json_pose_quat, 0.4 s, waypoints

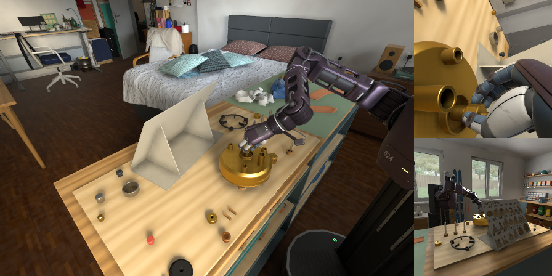R 525 -126 139, 18 -46 -87, 94 35 1, 14, tips 20 29 103, 21 53 104, 7 58 105, -8 35 47, -18 35 43. Base. Camera 675 428 573, -1 -82 -58, -100 2 -1
{"arm": {"position": [0.525, -0.126, 0.139], "rotation": [0.215, 0.553, 0.792, -0.143], "gripper": 0.014, "thumb": [0.020, 0.029, 0.103], "index": [0.021, 0.053, 0.104], "middle": [0.007, 0.058, 0.105], "ring": [-0.008, 0.035, 0.047], "little": [-0.018, 0.035, 0.043]}, "base": [0.000, 0.000, 0.000]}

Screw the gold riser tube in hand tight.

{"arm": {"position": [0.526, -0.129, 0.138], "rotation": [0.214, 0.556, 0.790, -0.146], "gripper": 0.000, "thumb": [0.023, 0.055, 0.088], "index": [0.019, 0.043, 0.102], "middle": [0.005, 0.043, 0.100]}}
